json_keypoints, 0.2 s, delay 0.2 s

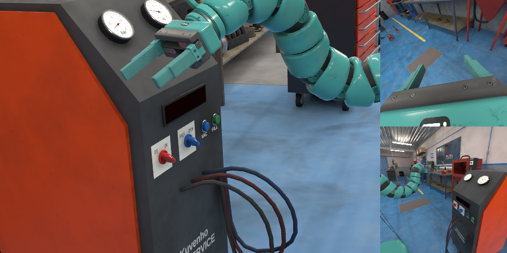R 637 221 1025, 51 74 -43, 80 -59 -7, 96. Camera 218 1106 1272, 34 -88 -33, -94 -34 -7
{"arm": {"points": [575.2, 131.7, 1077.0, 590.1, 255.2, 1029.3, 683.1, 186.7, 1021.5]}}

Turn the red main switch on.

{"arm": {"points": [572.5, 62.5, 1027.9, 639.1, 150.3, 973.5, 675.1, 111.6, 981.3]}}
